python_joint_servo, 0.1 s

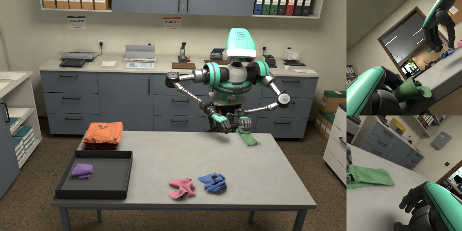R joints 18 90 -29 126 78 -17 0, 473 -235 60, 28 21 -94, 75 57 35, 26, tips 15 27 124, 21 67 125, 4 67 125, -13 68 121, -27 70 110. L joints 71 21 -120 118 -43 -96 108, 409 -61 12, 77 -22 -60, -58 16 -80, 9, tips 16 -40 122, 22 -64 126, 4 -64 125, -13 -61 123, -28 -59 109. Torso joints 216. Base. Camera 2064 -1026 1012, -87 23 -44, 24 97 3
right.servo_j([0.312, 1.576, -0.498, 2.193, 1.360, -0.290, 0.003])
right.gripper.move(0.026)
right.move_thumb(0.015, 0.027, 0.124)
right.move_index(0.021, 0.067, 0.125)
right.move_middle(0.004, 0.067, 0.125)
right.move_ring(-0.013, 0.068, 0.121)
right.move_little(-0.027, 0.070, 0.110)
left.servo_j([1.245, 0.373, -2.100, 2.068, -0.745, -1.673, 1.892])
left.gripper.move(0.009)
left.move_thumb(0.016, -0.040, 0.122)
left.move_index(0.022, -0.064, 0.126)
left.move_middle(0.004, -0.064, 0.125)
left.move_ring(-0.013, -0.061, 0.123)
left.move_little(-0.028, -0.059, 0.109)
torso.move(0.216)
base.move(0.000, 0.000, 0.000)

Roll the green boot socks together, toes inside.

right.servo_j([0.312, 1.576, -0.498, 2.193, 1.361, -0.290, 0.002])
right.gripper.move(0.025)
left.servo_j([1.256, 0.387, -2.056, 2.108, -0.661, -1.653, 1.856])
left.gripper.move(0.000)
left.move_thumb(0.018, -0.062, 0.112)
left.move_index(0.020, -0.047, 0.119)
left.move_middle(0.004, -0.055, 0.122)
left.move_ring(-0.012, -0.058, 0.122)
